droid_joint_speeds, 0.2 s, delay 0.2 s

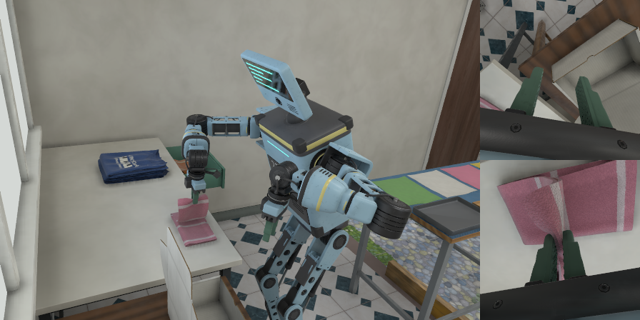R joints 106 33 -93 110 83 -95 78, 438 -148 946, 1 -16 -99, 1 99 -16, 9. L joints 133 79 -98 135 97 -93 6, 353 335 1069, 15 0 -99, 76 64 11, 41. Torso joints 459. Base. Camera 893 1205 1769, -40 -82 -40, -91 41 6

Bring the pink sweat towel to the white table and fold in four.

[-0.08, -0.29, -0.13, -0.20, -0.12, -0.08, 0.11, 0.95, 0.00, 0.00, 0.00, 0.00, 0.00, 0.00, 0.00, 0.63, 0.000, 0.000, 0.000, 0.00]
